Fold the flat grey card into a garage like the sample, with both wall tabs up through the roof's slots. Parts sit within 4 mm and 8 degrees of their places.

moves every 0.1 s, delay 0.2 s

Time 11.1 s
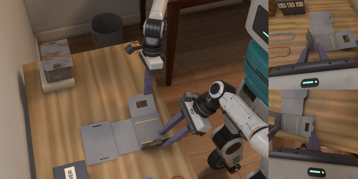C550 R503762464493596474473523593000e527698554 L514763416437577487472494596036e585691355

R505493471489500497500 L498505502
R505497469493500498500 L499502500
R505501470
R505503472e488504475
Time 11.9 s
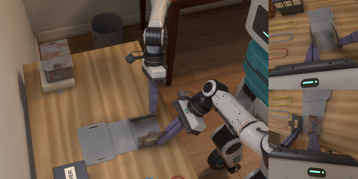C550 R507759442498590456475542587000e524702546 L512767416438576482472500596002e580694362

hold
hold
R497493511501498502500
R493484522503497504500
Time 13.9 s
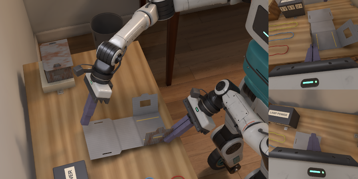C550 R447752424464587467463519591000e516695509 L517766418430569480472500596001e581696362

R491525498
R497518500
R500510501
hold
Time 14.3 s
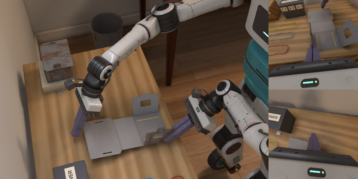C550 R440763421462587467464518591000e518698496 L517766418430568480472499596001e581696362

hold
R507501501
R514501503500499500500
R511497503 L500500500499500500500
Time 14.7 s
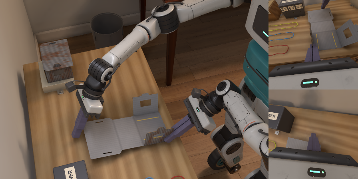C550 R440764421461586467464518591000e519699496 L517766418430568480472499596001e581696362

R506491502
R506484500500500498500 L499499500500500499500
R508479501501500497500 L498499500501500498500
R513475502501500497500 L497500500501500497500
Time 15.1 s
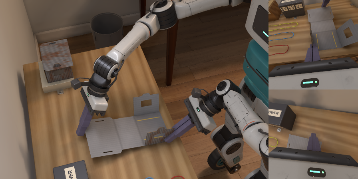C550 R444762423462586467463518591000e517700503 L518767418430569480472500596001e580696362

R517473504501500496500 L496500500501500497500
R522473506501499494500 L495500499501500497500
R527474507500499492500 L495500499502500497500
R532474510500499491500 L495500499502500497500
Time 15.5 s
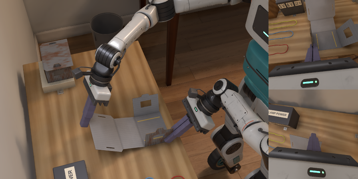C550 R450750424465588468464519591000e516695506 L517767418434573481472500596001e580695362

R535474513500499490500 L495501499501500497500
R541476515500499490500 L495501499500500498500
R545480516499499490500 L496501498
R546487517498499491500 L497500498
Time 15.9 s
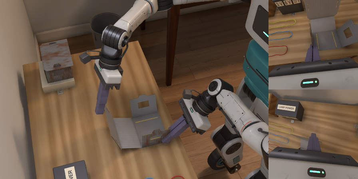C550 R464739429478592468466524591000e515690514 L515767418438576483473500596001e581694361

R544493517498498493500 L497500498
R542500516497498495500 L496500498
R541506514496499497500 L497500499
R538511512495499500500 L498500500
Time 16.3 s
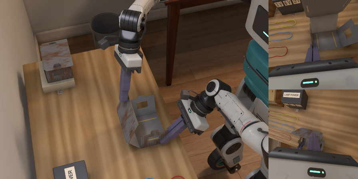C550 R484733436488593464467530589000e516690527 L514767417438576482473500596001e580694361

R533513511494499503500
R527512509494499504500
R521511507495498504500
R514511504497498504500
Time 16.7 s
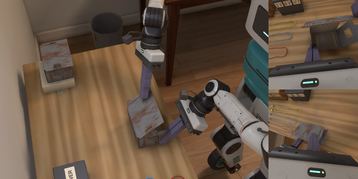C550 R501738442486589457465537586000e520694542 L513767417438576483473500596001e580694361

R509512502498499504500
R504510500499500503500
R502507500500500502500
R500503500
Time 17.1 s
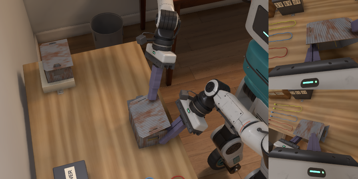C550 R506743443481586452461538584000e524697549 L513767417438576483473500596001e580694362

hold
hold
L500500500500500500518
hold
hold
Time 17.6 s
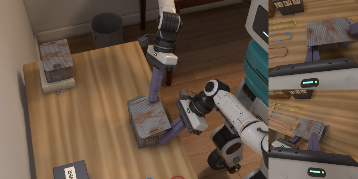C550 R506744443480586452460538584000e525698550 L513767417438576482472500596001e580694362

hold
hold
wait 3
L504495501
L512486504
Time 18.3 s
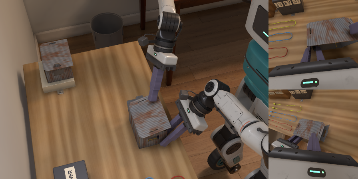C550 R506744443480586452460538584000e525698550 L513767417438576482472500596019e580694362

L520476506501501500500
L525466506503502499500
L522461504507505499500
L513460504511508499500
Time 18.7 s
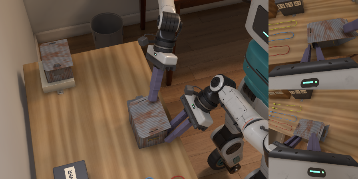C550 R506744443480585452460538584000e525698550 L518761419438576483473499596019e581691360

L501464503513510499500
L487470502514510500500
L476481503513509501500
L469494506510507501500
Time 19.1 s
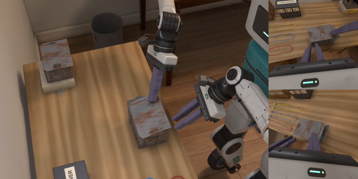C550 R506744443480585452460538584000e525698550 L524744420438578502484485598019e590682349

L474505506507505501500
L488511503
R502496502500501502500 L498511500
R506490506501502506500 L500506500500500500500
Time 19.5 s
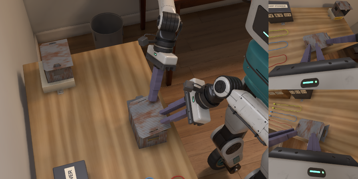C550 R506744443480586452460538584000e525698550 L513740422439576521495470595019e594683345

R512490511504503510500
R521496515507505512500
R523503516508506513540
R518510516508506514540
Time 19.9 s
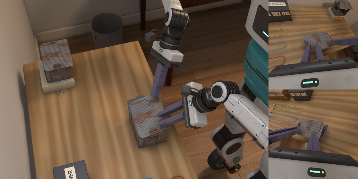C550 R509741446471585455460532586000e525696550 L512743422439576522495469595020e594685345

R510519514507507514540
R502527511507508514540 L500500500
R495528506507508512534
R490523500506507509500e495510474
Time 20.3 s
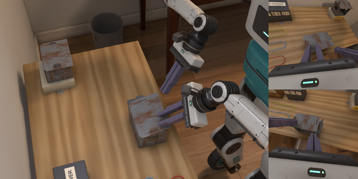C550 R517746453450581469464514592014e523701543 L512743422439576521495469595019e594685345

R490515498504504506500e495500481
R494506499502502503500e497498491
hold
hold
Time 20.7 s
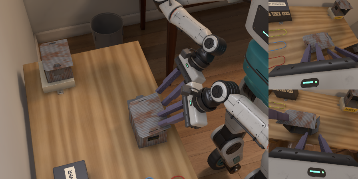C550 R514756454436574481472501596048e521706533 L512743422439576521495469595019e594685345

hold
R495506499e498494501 L500499500
R490513498500501500500e497492499 L500498500
R485520496
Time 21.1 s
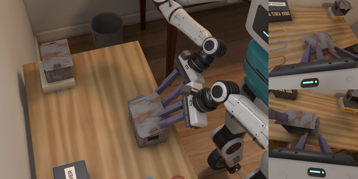C550 R513756454435574482473500596048e521706532 L512743422439576521495469595019e594685345

R482523493
R484519494
R490512496500500500460
R496506496500500500460
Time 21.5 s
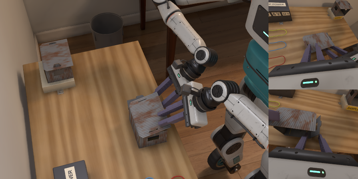C550 R506765452435574483474500597048e520705532 L512743422439576521495469595019e594684345

R500502494500500500460
R502500494500500500462
R502500494
R501500497
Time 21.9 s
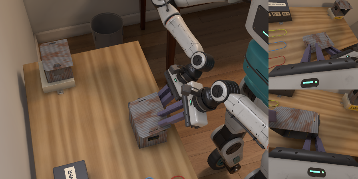C550 R505767449435574483474500597006e520706530 L512743422439576521495469595019e594684345

hold
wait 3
L500501500
L501503501
L502505501
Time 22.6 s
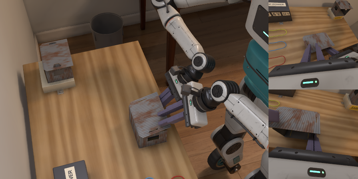C550 R505767449435574483474500597001e520706529 L512743422439576521495469595020e594684345

L502506501
L502506501
L501506500
L501506500
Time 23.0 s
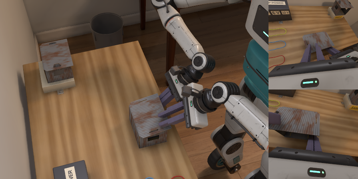C550 R505767449435574483474500596001e520706529 L513745423438576521495469595020e594686345

L500506500
L500506500
L500506500
L500507500
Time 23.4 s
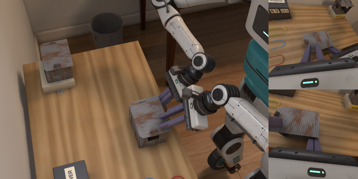C550 R505767449435574483474500596001e520706529 L513747423438576521495469595019e595687345

L500506500
L500505500
hold
L500505500
hold
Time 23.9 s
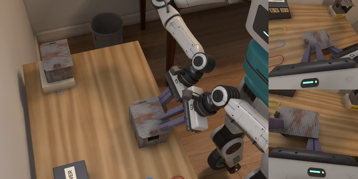C550 R505767449435574483474500597001e520706529 L513748423438575521495469595019e595688345

R500500500500500500521
hold
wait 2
R503499500 L501502499
R512495502 L502496499
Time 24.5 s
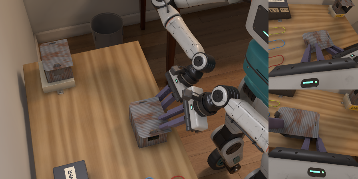C550 R505767449435574483474500597022e520706529 L513748423438575521496469595019e595688345

R521489505500500499528e498497496 L505487498500500499531
R526483510e494486495 L507479496
R523480518501500498500e493476501 L509476493501500499500
R512483529502500494500e498471522 L510477490501500497500
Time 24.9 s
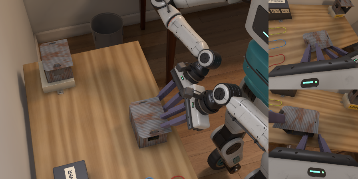C550 R512764450436575482474500596050e520706528 L515745422439576521495469595019e595687344

R501488537503501491500e504472543 L511478487501500495500
R493492540503501490500 L512481486501500494500
R491494536503500490500 L512484486501500494500
R492495527502500492500 L510488488501500495500
